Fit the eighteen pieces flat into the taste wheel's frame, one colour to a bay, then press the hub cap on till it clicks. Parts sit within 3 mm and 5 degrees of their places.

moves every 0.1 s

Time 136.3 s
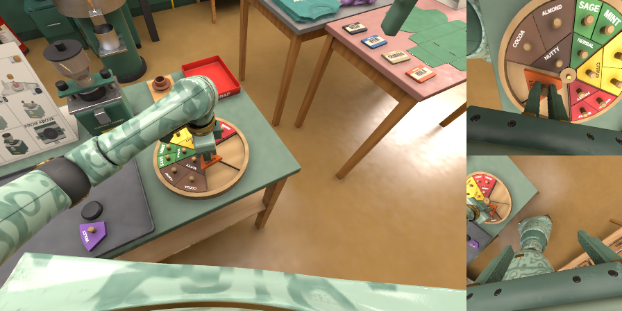C558 R553531305500600500600500493110e613498270 L480633331499600500476500597013e421590292

L507518501
L501516500
L499510500
L499505499
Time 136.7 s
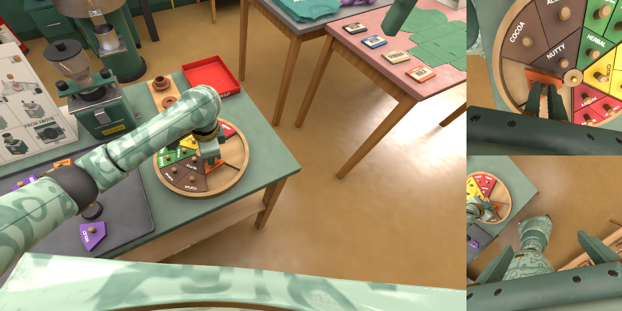C558 R553531305500600500600500493110e613498270 L481639331500600500473500596013e424593290

hold
hold
L500499500
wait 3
L500500500500499500500
L500502501
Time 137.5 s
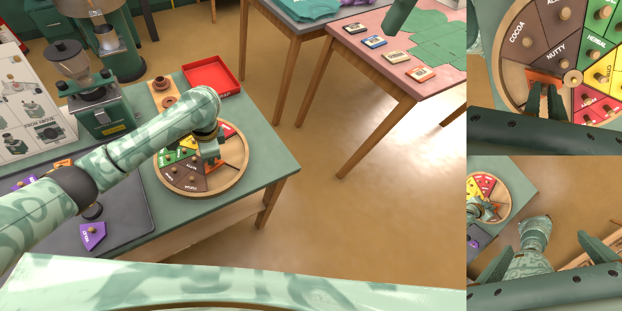C558 R553531305500600500600500493110e613498270 L481639331500600500473500596013e424593290

L501503501500499500500
L500503500
L500503500501499500500
L499504500
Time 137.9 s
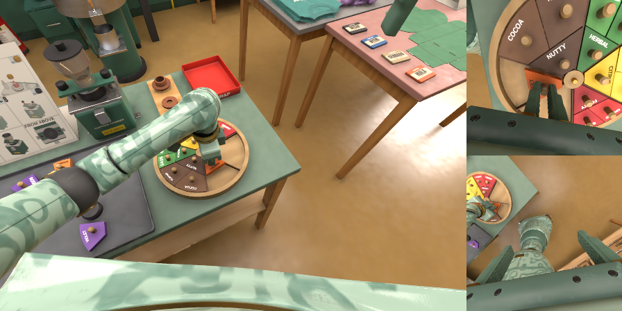C558 R553531305500600500600500493110e613498270 L481641332500600501472499596013e424594289

L499505500
L499505501
L499504502
L498503501
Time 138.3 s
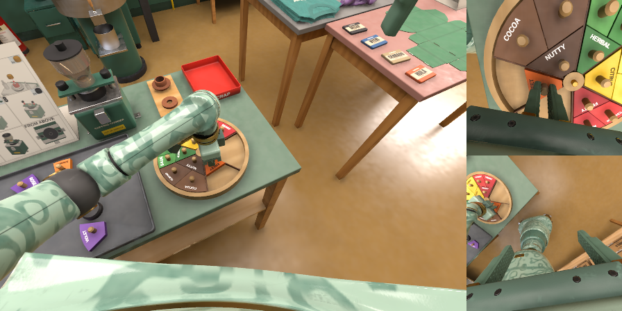C558 R553531305500600500600500493110e613498270 L481643332500600501472499596013e424594289

L498502501
L499501500
hold
hold
L500500500499500500512
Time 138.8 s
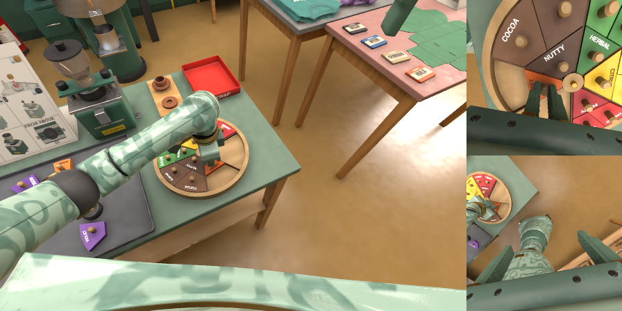C558 R553531305500600500600500493110e613498270 L480643333500600501472499596013e424594288

hold
hold
hold
L500497499
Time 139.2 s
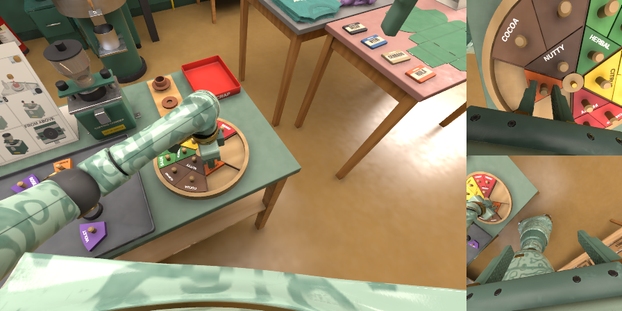C558 R553531305500600500600500493110e613498270 L480643333500600500471500596025e425594289

L500492499
L499485500
L498480500
L492481499
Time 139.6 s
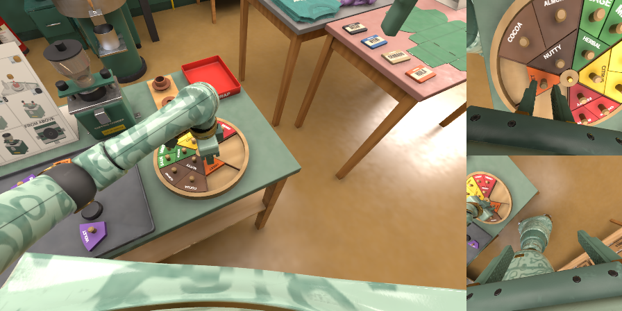C558 R553531305500600500600500493110e613498270 L480637333500600500471500596025e423592290

L482488498500499500500e485497498
L466493499500497500503e474499491
L450498498500496500500
L439500497500495500500
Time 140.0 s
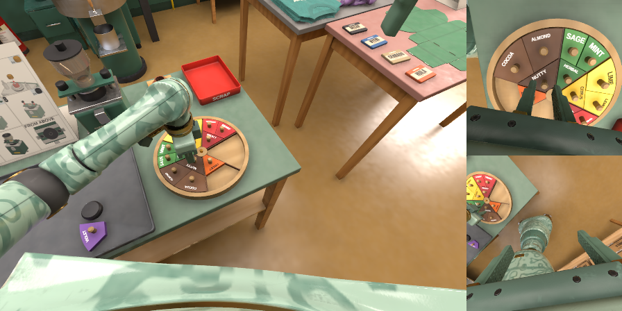C558 R553531305500600500600500493110e613498270 L463634332500600501467499594028e412591287

L433501497500494500500
L432500497499494500500e455490473
L433500497499495500500e460489472
L432500497500495500500e462485472
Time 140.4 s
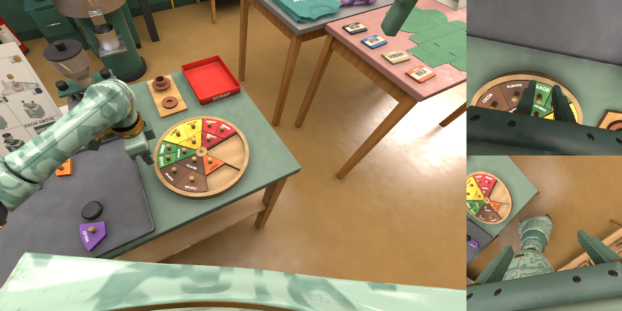C558 R553531305500600500600500493110e613498270 L435634331500600500460500592028e392587276

L432500497500494501500e464482472
L431500497500494501500e468481473
L432501497500494500500e472481475
L431500497500494500500e475479477
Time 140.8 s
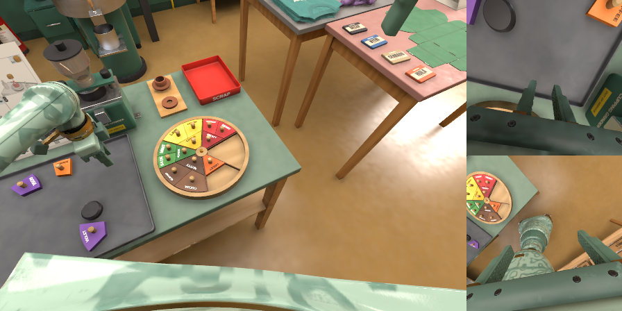C558 R553531305500600500600500493110e613498270 L405634330500600501452500588028e378579265

L432500497500495500500e480480480
L434500497500495500500e484482484
L438500496500495500500e488485488
L448500497500495501500
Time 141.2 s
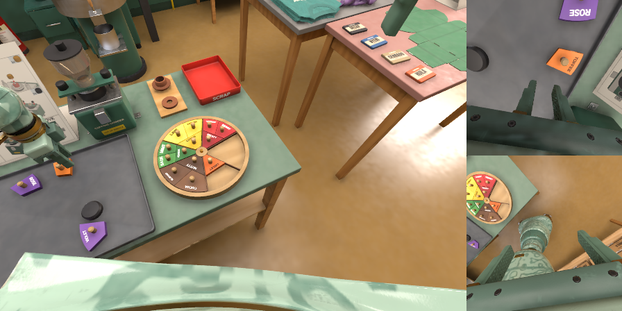C558 R553531305500600500600500493110e613498270 L378634329500600500446500584028e371571258

L459500498500496501500
L474502499
L486504499
L495504500
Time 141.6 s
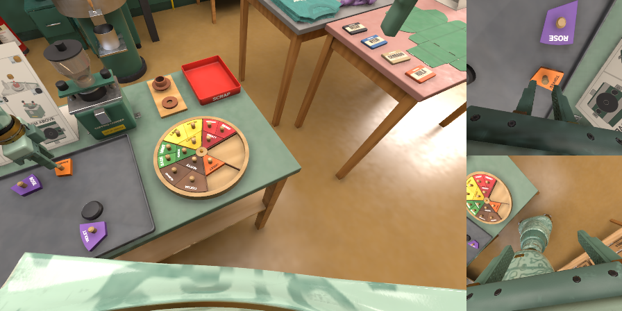C558 R553531305500600500600500493110e613498270 L368635328500600500444500583028e370570257

L499502500
L500501500
hold
L500500500500499500500
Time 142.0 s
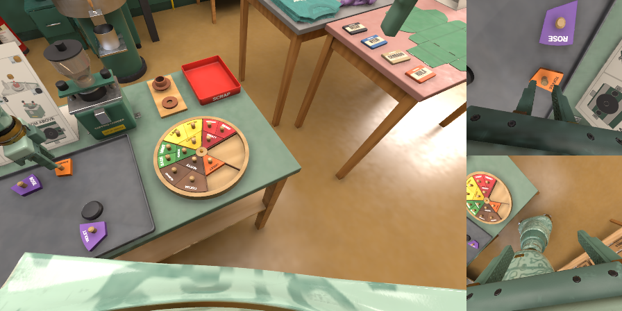C558 R553531305500600500600500493110e613498270 L368636328500600500444500583028e370570257

hold
hold
L501502500
L501506500
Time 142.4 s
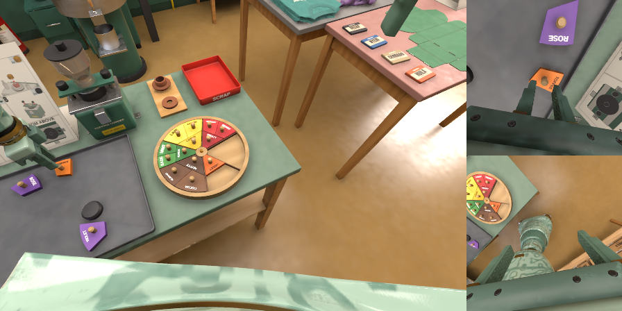C558 R553531305500600500600500493110e613498270 L368636328500600500443500582028e370570257

L500512500
L500517501
L500516501
L501513500
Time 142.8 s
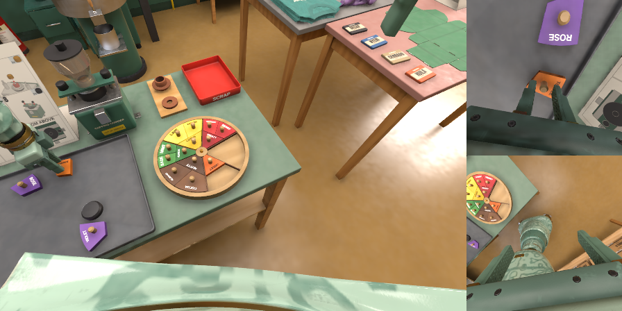C558 R553531305500600500600500493110e613498270 L368643329500600500443500582028e373574258

L500508499
L500504499501500500472
hold
hold
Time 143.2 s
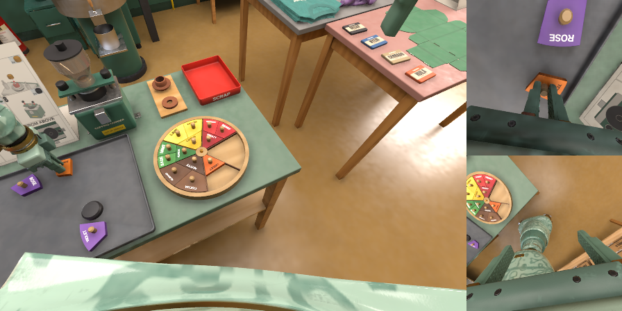C558 R553531305500600500600500493110e613498270 L368645329500600501443499582013e373575258

hold
L500499500
L500494500
L500488499
L500478499
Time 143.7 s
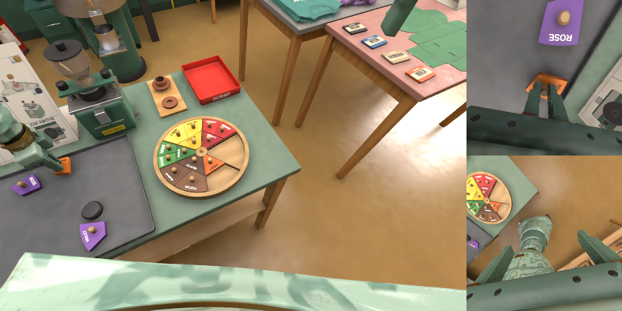C558 R553531305500600500600500493110e613498270 L368641328500600501443499582013e372574257

L501471499499501500500
L507472499499505500500
L516478499500510500500
L531486499500519500500e499499500
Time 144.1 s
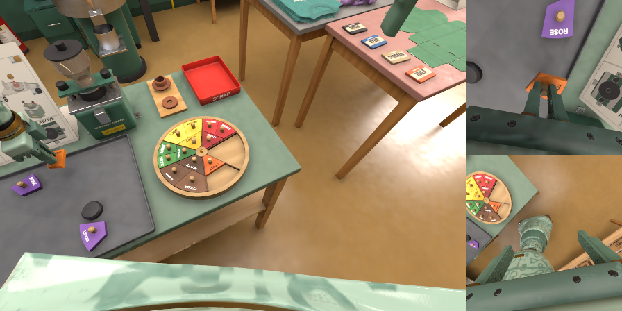C558 R553531305500600500600500493110e613498270 L373630329499600501453499588013e369567257

L546493498500527500500e504508503
L558497498500534500500e509514507
L564499498500539500500
L566499499500541500500
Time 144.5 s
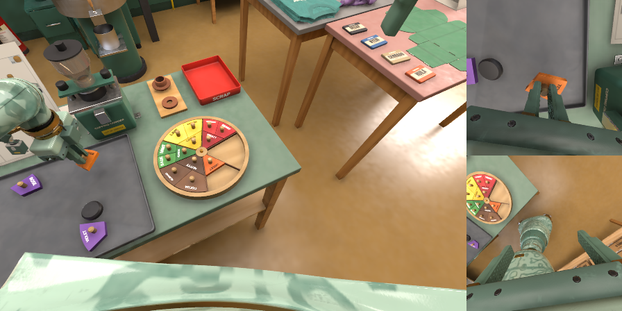C558 R553531305500600500600500493110e613498270 L397630328499600500502500600013e372572259

L567499499500540500500
L567499499500541500500e524523522
L566500498500540500500e528524523
L567500498500540500500e532522525
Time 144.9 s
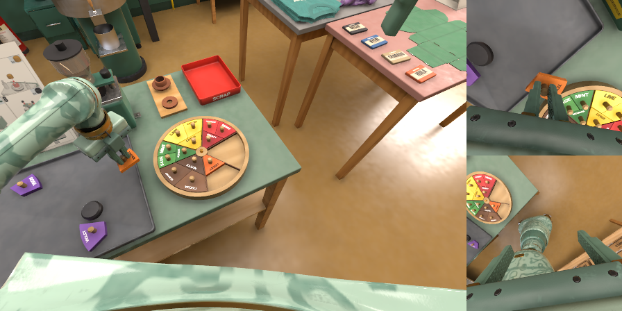C558 R553531305500600500600500493110e613498270 L426630327499600500558501581013e382581269

L567499499501540499500e535519526
L566499499501540499500e538517526
L566499498501540500500e542516527
L566499498500540500500e546514526
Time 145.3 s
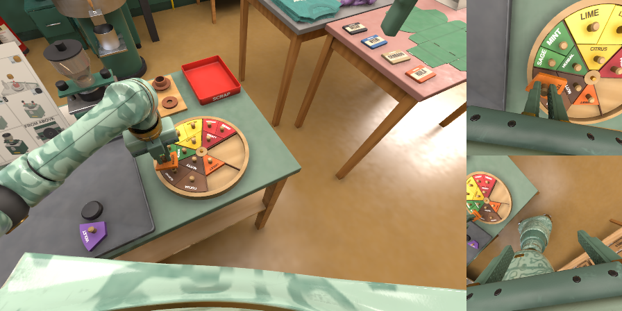C558 R553531305500600500600500493110e613498270 L454630327499600500594501535013e398589280

L567499498500540500500e549511524
L566499498501540500500e551508521
L562499498501538499500e551507516
L553501499501532499500e546506510
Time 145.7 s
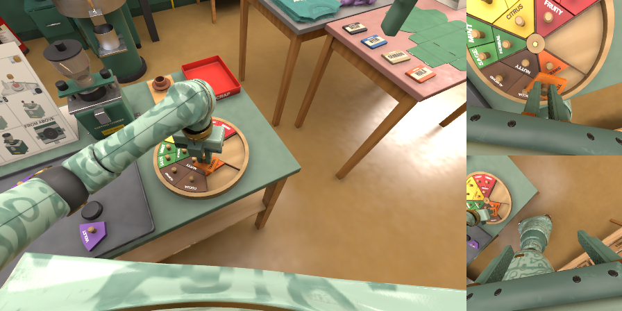C558 R553531305500600500600500493110e613498270 L478630326499600500599501484013e420592289

L542505499501525499500e538506504
L528511499500517499500e527507497
L516517499500509499500e518509492
L506517499500503500500
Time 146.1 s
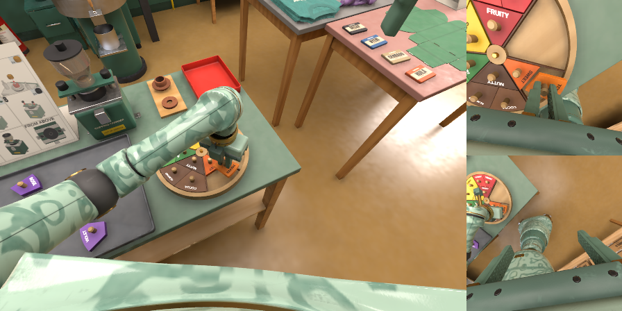C558 R553531305500600500600500493110e613498270 L492636326499600500590500456013e433595289

L501515500
L499510500
L499505500501500499500
hold
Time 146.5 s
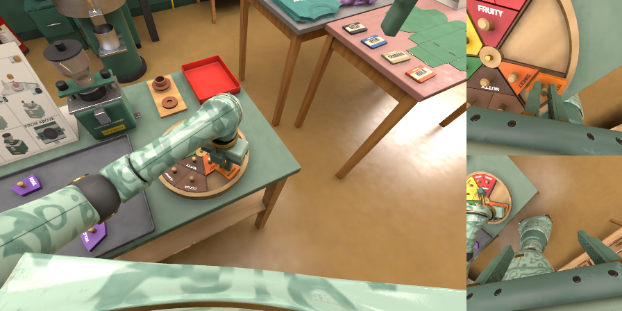C558 R553531305500600500600500493110e613498270 L492639326500600501590500456013e434597287

hold
hold
hold
L500501500499499501500
L500502500
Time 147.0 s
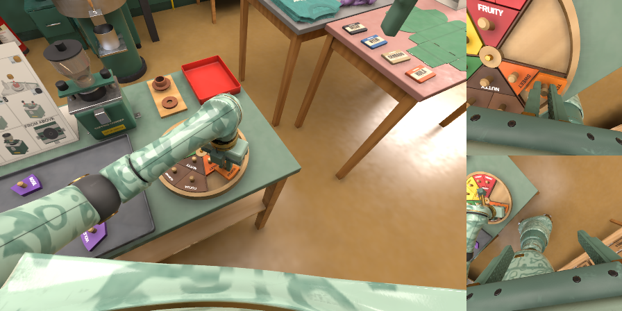C558 R553531305500600500600500493110e613498270 L492640326499600500590501457013e434597287

L500503500
L500503500
L500504500
L500505500
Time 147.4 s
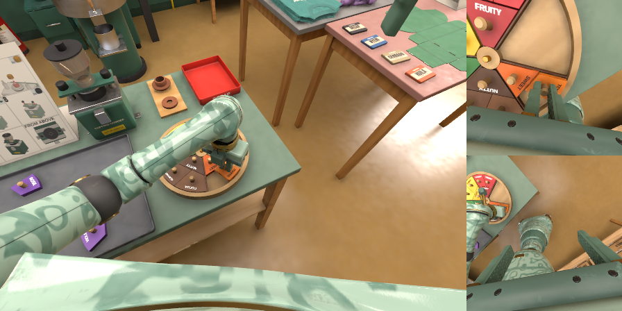C558 R553531305500600500600500493110e613498270 L492641326499600500590501457013e434597287

L500505500
L500504500
L501503500
L501502500
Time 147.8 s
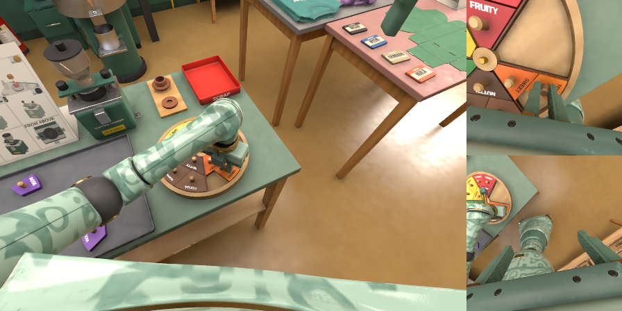C558 R553531305500600500600500493110e613498270 L492643326499600500590501457013e435598286

L500501500
hold
hold
L500500499500500500512
hold
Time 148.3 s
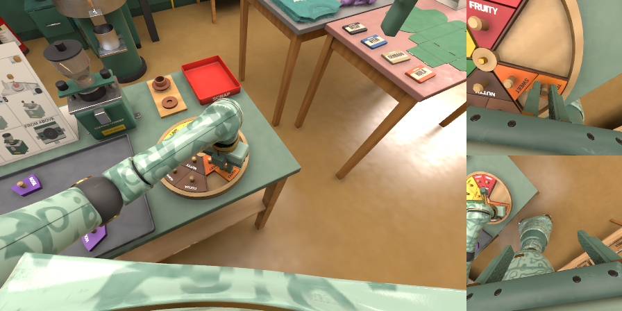C558 R553531305500600500600500493110e613498270 L493643326499600500590501457025e435598286

hold
hold
L500497500
L499492500
L499485500
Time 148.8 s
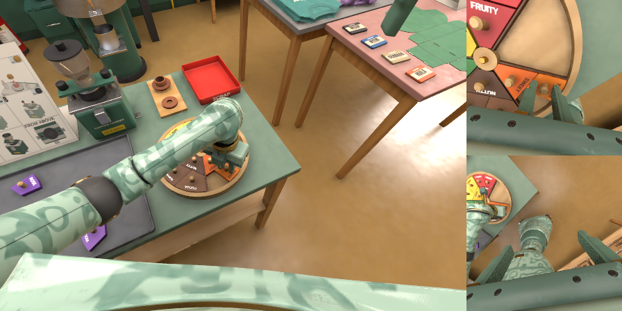C558 R553531305500600500600500493110e613498270 L492642326499600500590501457025e434597286

L498480499500499500500
L492481499500496500500e493497503
L481488499500491500500
L466495497500484500503
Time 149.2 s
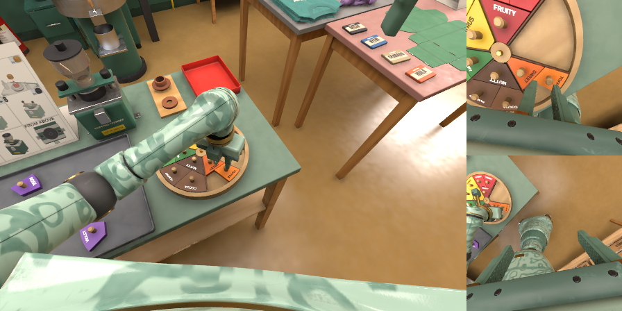C558 R553531305500600500600500493110e613498270 L489635326499600500593501463025e431596288

L449498496500477500500
L438500495499471500500e448498482
L433501493499469500500e446496476
L431501491499467500500e445493472
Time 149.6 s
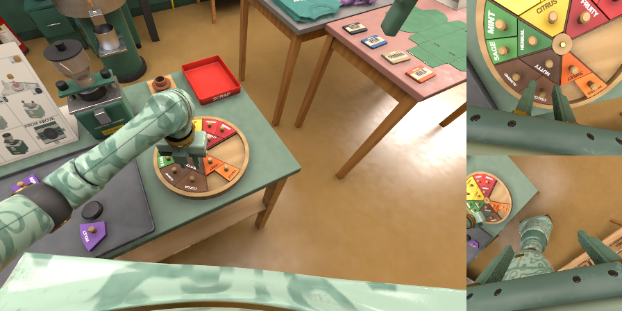C558 R553531305500600500600500493110e613498270 L464634324500600501600500501028e410595281

L432500490499467500500e448489470
L431501489499467500500e450485466
L432501488499467500500e453481464
L433501486499468500500e457477463
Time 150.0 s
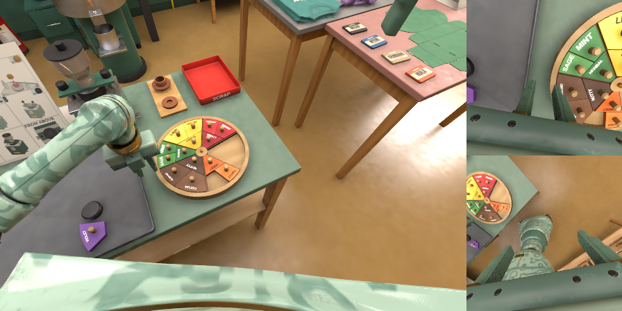C558 R553531305500600500600500493110e613498270 L436634320500600500588500548028e388589266

L433500485499468500500e460473462
L434500484499468501500e464470463
L434501482500468501500e467466463
L434501480500468500500e471462463
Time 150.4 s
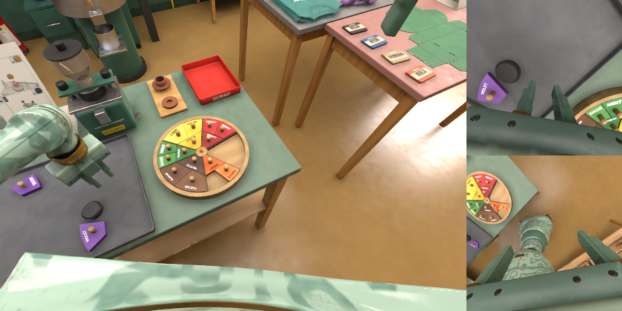C558 R553531305500600500600500493110e613498270 L407634313500600500556500583028e372576250

L434500479499467500500e477463464
L435500478499467500500e487474465
L435500477499467500500e495487464
L436501476499468501500e502499465
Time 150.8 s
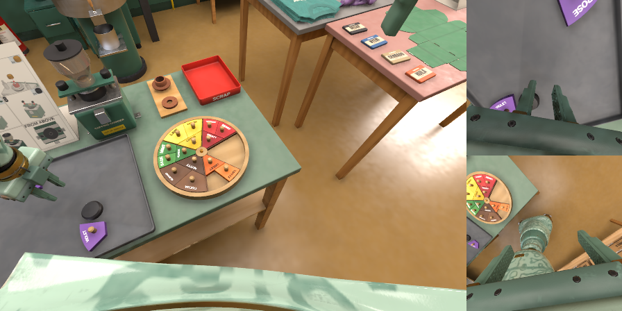C558 R553531305500600500600500493110e613498270 L379634305501600501511499599028e366565234

L436501474499468501500e506505469
L435501471499467500500
L436501470499467500500
L439502470499468501500
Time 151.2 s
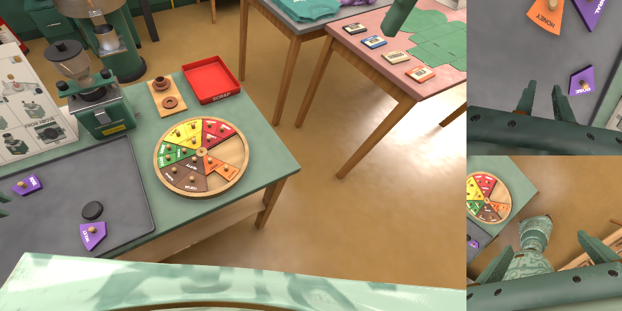C558 R553531306500600500600500493110e613498270 L352634294501600501464499593028e368567224

L443502471499471501500
L451502473499474500500
L462502478499479500500
L475503485499487500500
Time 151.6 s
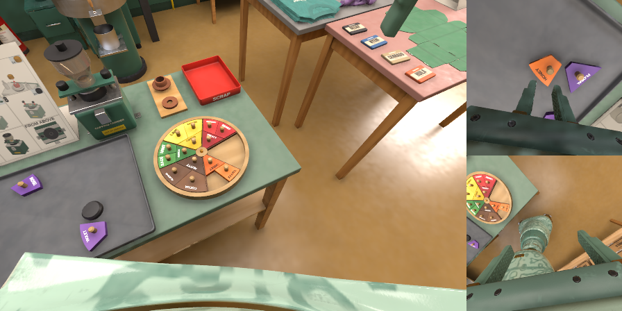C558 R553531306500600500600500493110e613498270 L331634283500600501432499573028e368567222

L487503491499493501500
L495504495
L499503498500499500500
hold
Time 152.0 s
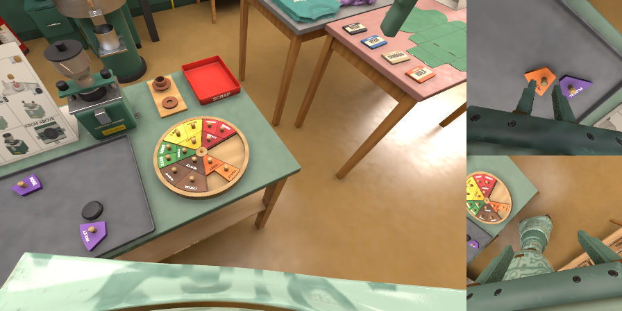C558 R553531306500600500600500493110e613498270 L327635281500600501427499569028e368567222

hold
L501503500
L501507501
L501513502
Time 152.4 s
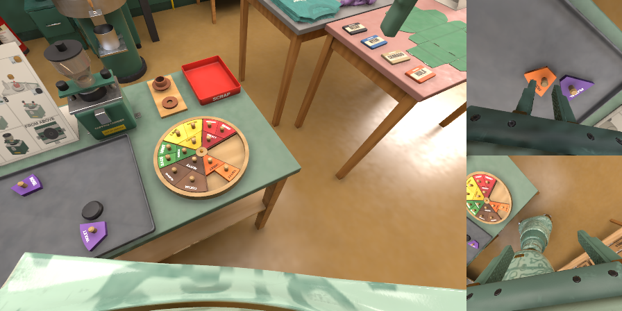C558 R553531306500600500600500493110e613498270 L328636281500600501427500569028e368568223

L501517502
L501517501
L501514500
L501508500
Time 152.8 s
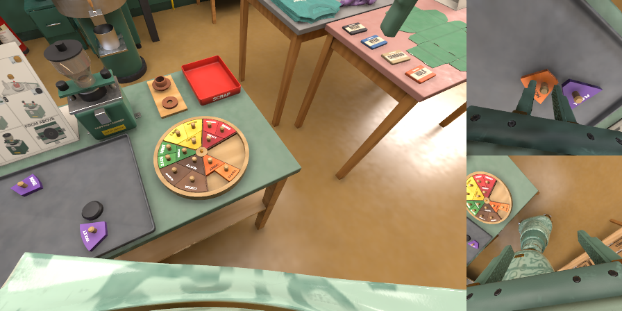C558 R553531306500600500600500493110e613498270 L328643282500600500427500569028e369570225

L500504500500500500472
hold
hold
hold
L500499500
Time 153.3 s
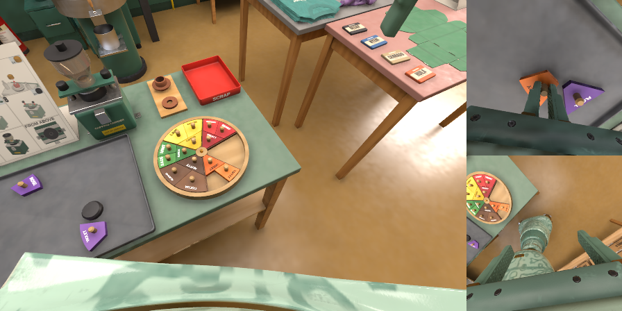C558 R553531306500600500600500493110e613498270 L328644282500600500427500569013e369571225

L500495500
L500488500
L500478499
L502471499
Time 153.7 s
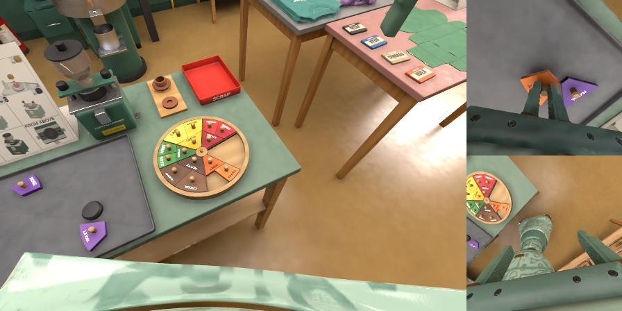C558 R553531306500600500600500493110e613498270 L328638282500600501427499569014e369569224

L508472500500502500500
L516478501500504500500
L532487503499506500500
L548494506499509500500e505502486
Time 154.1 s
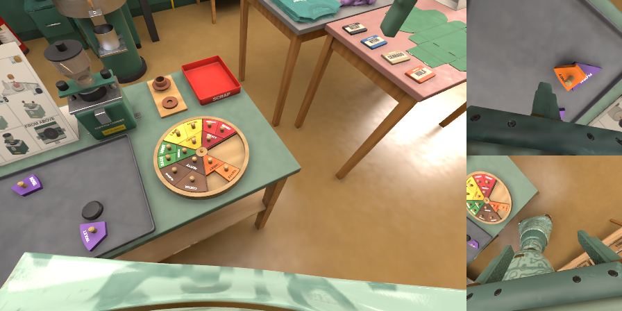C558 R553531306500600500600500493110e613498270 L338630283499600500432499573000e368565218

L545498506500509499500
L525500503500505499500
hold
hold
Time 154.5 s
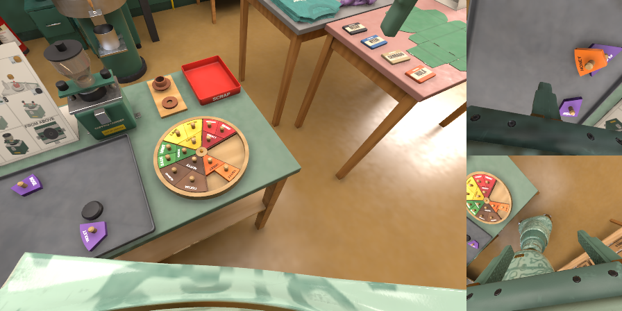C558 R553531306500600500600500493110e613498270 L347630284499600500437499578000e370566215

hold
hold
L499499500500502500528
L497500501500506500500
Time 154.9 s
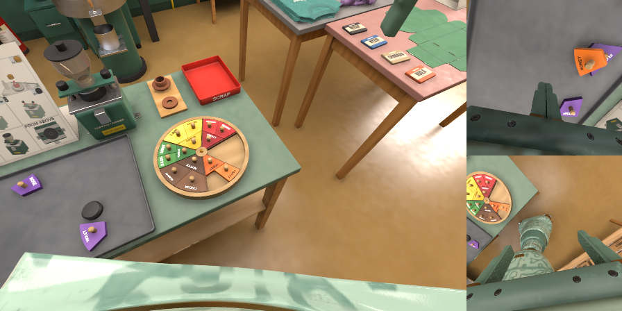C558 R553531306500600500600500493110e613498270 L347630284499600500439500579015e369566216

L494500502500515501500
L490500503501524502500
L484499505501534509500
L479500507501539517500
